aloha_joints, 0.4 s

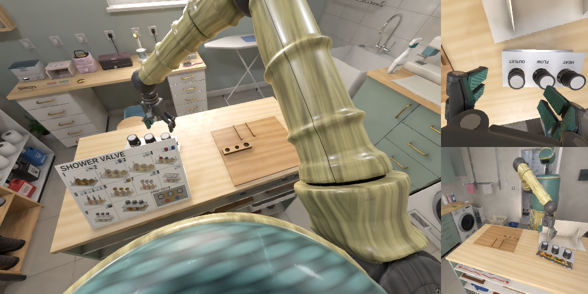R joints 123 2 40 89 -46 -51 84, 765 90 1062, 0 -1 -100, 47 88 -1, 102. Torso joints 771. Base. Head -16 50. Camera 124 -21 1615, 61 -17 -77, -27 -96 0
[2.144, 0.027, 0.692, 1.562, -0.796, -0.891, 1.461, 0.91, 0.771, 0.000, 0.000, 0.000, -0.277, 0.877]

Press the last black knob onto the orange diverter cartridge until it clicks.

[2.201, 0.044, 0.710, 1.615, -0.783, -0.916, 1.478, 1.00, 0.771, 0.000, 0.000, 0.000, -0.277, 0.877]
